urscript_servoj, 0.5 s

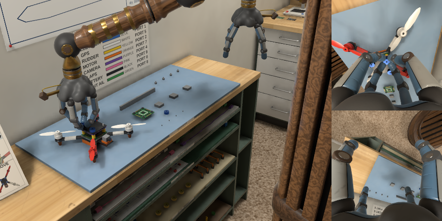R joints 71 46 -89 105 47 -101 -60, 602 -354 1061, 0 0 -100, 0 100 0, 195, tips 0 -110 179, 109 0 179, 0 109 179, -109 0 179. L joints -32 62 111 90 -60 -72 162, 618 406 956, 1 -1 -100, 65 76 0, 15, tips 0 17 178, 17 0 178, 0 -17 178, -17 1 179. Torso joints 632. Base. Camera -449 736 1598, 73 -47 -49, -55 -83 -3
servoj([1.2337, 0.7957, -1.5597, 1.8304, 0.8130, -1.7574, -1.0537]) # right
rq_move(0) # right
set_thumb([0.000, -0.110, 0.179]) # right
set_index([0.109, 0.000, 0.179]) # right
set_middle([0.000, 0.109, 0.179]) # right
set_ring([-0.109, 0.000, 0.179]) # right
servoj([-0.5576, 1.0908, 1.9327, 1.5677, -1.0478, -1.2568, 2.8212]) # left
rq_move(236) # left
set_thumb([0.000, 0.017, 0.178]) # left
set_index([0.017, 0.000, 0.178]) # left
set_middle([0.000, -0.017, 0.178]) # left
set_ring([-0.017, 0.001, 0.179]) # left
set_torso([0.632])
set_base([0.000, 0.000, 0.0000])

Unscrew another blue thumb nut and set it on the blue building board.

servoj([-0.5638, 1.1164, 1.9289, 1.5941, -1.0783, -1.2630, 2.9061]) # left
rq_move(255) # left
set_thumb([0.000, 0.010, 0.174]) # left
set_index([0.007, -0.001, 0.173]) # left
set_middle([-0.001, -0.006, 0.172]) # left
set_ring([-0.005, 0.000, 0.172]) # left
set_base([0.000, 0.000, 0.0003])
